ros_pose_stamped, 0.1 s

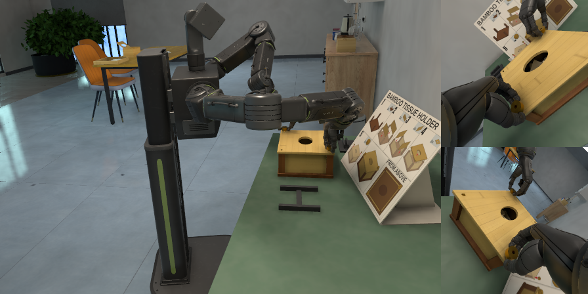R 487 -256 110, 0 -1 -100, -2 100 -1, 22, tips 13 22 104, 20 58 106, 5 57 105, -9 34 55, -18 32 50. L 374 -28 112, -2 0 -100, -97 25 2, 22, tips 13 -23 105, 20 -57 106, 5 -57 106, -8 -33 55, -18 -33 50. Base. Camera 112 -1396 592, 1 93 -37, 100 -3 -6
right_pose: {position: {x: 0.4866, y: -0.2564, z: 0.1103}, orientation: {x: -0.009, y: 1.000, z: -0.006, w: 0.002}}
right_gripper: {position: 0.0224}
right_thumb: {thumb_x: 0.0131, thumb_y: 0.0224, thumb_z: 0.1045}
right_index: {index_x: 0.0204, index_y: 0.0577, index_z: 0.1056}
right_middle: {middle_x: 0.0049, middle_y: 0.0571, middle_z: 0.1050}
right_ring: {ring_x: -0.0088, ring_y: 0.0338, ring_z: 0.0555}
right_little: {little_x: -0.0182, little_y: 0.0325, little_z: 0.0501}
left_pose: {position: {x: 0.3737, y: -0.0281, z: 0.1121}, orientation: {x: 0.614, y: -0.789, z: -0.005, w: 0.006}}
left_gripper: {position: 0.0218}
left_thumb: {thumb_x: 0.0130, thumb_y: -0.0226, thumb_z: 0.1047}
left_index: {index_x: 0.0201, index_y: -0.0569, index_z: 0.1055}
left_middle: {middle_x: 0.0053, middle_y: -0.0570, middle_z: 0.1060}
left_ring: {ring_x: -0.0080, ring_y: -0.0334, ring_z: 0.0552}
left_little: {little_x: -0.0175, little_y: -0.0328, little_z: 0.0496}
base: {forward: 0.0000, left: 0.0000, turn_left: 0.000}

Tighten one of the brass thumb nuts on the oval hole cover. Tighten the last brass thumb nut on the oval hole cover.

right_pose: {position: {x: 0.4869, y: -0.2539, z: 0.1121}, orientation: {x: -0.128, y: 0.992, z: 0.001, w: 0.002}}
right_gripper: {position: 0.0178}
right_thumb: {thumb_x: 0.0130, thumb_y: 0.0243, thumb_z: 0.1047}
right_index: {index_x: 0.0194, index_y: 0.0567, index_z: 0.1051}
right_middle: {middle_x: 0.0049, middle_y: 0.0545, middle_z: 0.1046}
right_ring: {ring_x: -0.0088, ring_y: 0.0338, ring_z: 0.0554}
right_little: {little_x: -0.0178, little_y: 0.0324, little_z: 0.0497}
left_pose: {position: {x: 0.3739, y: -0.0277, z: 0.1130}, orientation: {x: 0.704, y: -0.710, z: -0.001, w: -0.001}}
left_gripper: {position: 0.0049}
left_thumb: {thumb_x: 0.0134, thumb_y: -0.0285, thumb_z: 0.1028}
left_index: {index_x: 0.0191, index_y: -0.0538, index_z: 0.1045}
left_middle: {middle_x: 0.0052, middle_y: -0.0539, middle_z: 0.1039}
left_ring: {ring_x: -0.0081, ring_y: -0.0338, ring_z: 0.0542}
left_little: {little_x: -0.0182, little_y: -0.0328, little_z: 0.0490}
base: {forward: 0.0000, left: -0.0001, turn_left: 0.000}
